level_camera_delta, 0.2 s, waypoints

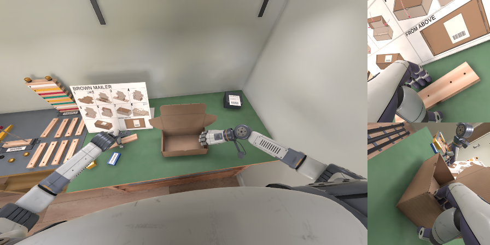R 134 659 323, -24 93 28, -97 -21 -15, 35, tips 15 22 125, 21 72 125, 4 72 125, -13 72 122, -27 74 109. L -388 689 350, 0 100 0, 41 0 -91, 61, tips 15 -9 124, 21 -85 126, 4 -85 126, -12 -86 122, -28 -88 109. Base. Head -9 54. Camera 705, 0 81 58, 100 0 0

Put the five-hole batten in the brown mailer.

R501485498t500499500i500500500m500500500r500500500l500500500 L500500500500500500489t500494500i500505500m500505500r500505500l500505500 B500500500 E500500
